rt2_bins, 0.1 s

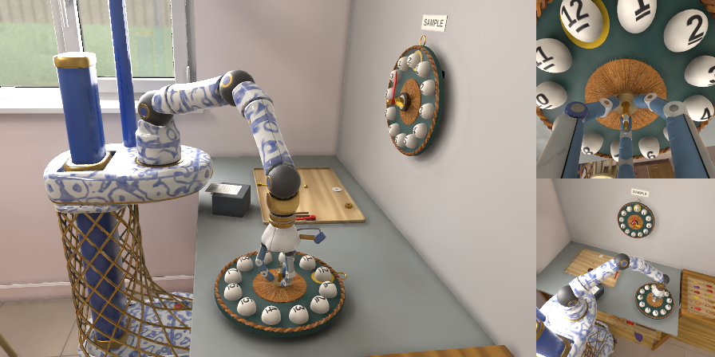R 397 -481 59, 0 0 -100, -66 -75 0, 25, tips 0 -19 146, 19 10 146, -18 11 146. Base. Camera 258 -1304 660, 11 92 -38, 99 -11 3

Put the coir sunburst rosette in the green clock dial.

0 128 128 128 128 128 128 192 128 116 130 138 134 130 117 134 130 128 128 128
